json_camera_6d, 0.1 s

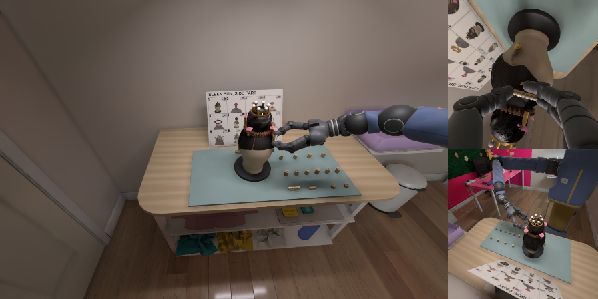R 220 -43 718, -85 17 50, -19 79 -59, 29, tips 0 -29 176, 15 9 172, -15 36 178. Base. Camera 660, -1 -75 -66
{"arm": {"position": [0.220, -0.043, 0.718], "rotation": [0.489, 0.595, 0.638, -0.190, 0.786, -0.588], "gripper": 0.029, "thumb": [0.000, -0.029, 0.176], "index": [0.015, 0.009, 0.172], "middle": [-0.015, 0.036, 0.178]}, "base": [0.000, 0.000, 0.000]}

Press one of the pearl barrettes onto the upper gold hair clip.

{"arm": {"position": [0.217, -0.042, 0.720], "rotation": [0.490, 0.595, 0.637, -0.190, 0.787, -0.588], "gripper": 0.014, "thumb": [0.000, -0.008, 0.168], "index": [0.015, 0.008, 0.172], "middle": [-0.015, 0.010, 0.171]}, "base": [0.000, 0.000, 0.000]}
